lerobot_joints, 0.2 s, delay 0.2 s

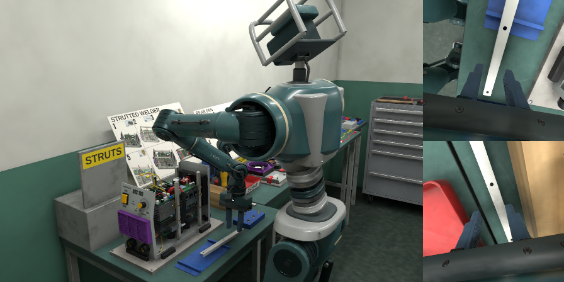R joints 68 42 -99 87 -106 66 -126, 465 -229 837, 0 0 -100, 9 100 0, 39. L joints 87 2 -134 118 -113 59 36, 232 44 843, -1 10 -99, 100 4 -1, 34. Torso joints 489. Base. Camera -421 1026 1480, 59 -77 -26, -80 -60 -2
{"right_j1.pos": 68.0, "right_j2.pos": 42.5, "right_j3.pos": -98.6, "right_j4.pos": 87.2, "right_j5.pos": -106.2, "right_j6.pos": 66.2, "right_j7.pos": -125.6, "right_grip.pos": 35, "left_j1.pos": 86.9, "left_j2.pos": 1.9, "left_j3.pos": -133.8, "left_j4.pos": 117.8, "left_j5.pos": -112.6, "left_j6.pos": 58.6, "left_j7.pos": 35.6, "left_grip.pos": 31, "t1.pos": 489.4, "forward.pos": 0.0, "left.pos": 0.0, "turn_left.pos": 0.0}

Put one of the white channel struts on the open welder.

{"right_j1.pos": 68.1, "right_j2.pos": 42.5, "right_j3.pos": -98.6, "right_j4.pos": 87.3, "right_j5.pos": -106.2, "right_j6.pos": 66.3, "right_j7.pos": -125.5, "right_grip.pos": 35, "left_j1.pos": 83.6, "left_j2.pos": 3.5, "left_j3.pos": -133.1, "left_j4.pos": 116.5, "left_j5.pos": -115.5, "left_j6.pos": 60.3, "left_j7.pos": 34.3, "left_grip.pos": 31, "t1.pos": 488.5, "forward.pos": 0.0, "left.pos": -0.1, "turn_left.pos": 0.0}
